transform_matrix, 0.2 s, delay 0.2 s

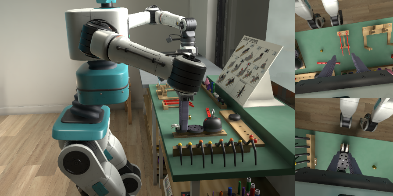R 342 -119 47, 0 0 -100, -1 100 0, 33. L 410 192 137, 0 0 -100, -2 100 0, 64. Base. Camera 161 -1146 497, 4 95 -31, 100 -5 -2
right matrix: -1.000 -0.007 0.002 0.342 -0.007 1.000 0.002 -0.119 -0.002 0.002 -1.000 0.047; gripper: 0.033
left matrix: -1.000 -0.019 0.000 0.410 -0.019 1.000 0.002 0.192 0.000 0.002 -1.000 0.137; gripper: 0.064
base: 0.000 0.000 0.000

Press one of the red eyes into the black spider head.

right matrix: -1.000 -0.006 0.001 0.342 -0.006 1.000 0.002 -0.119 -0.001 0.002 -1.000 0.050; gripper: 0.044
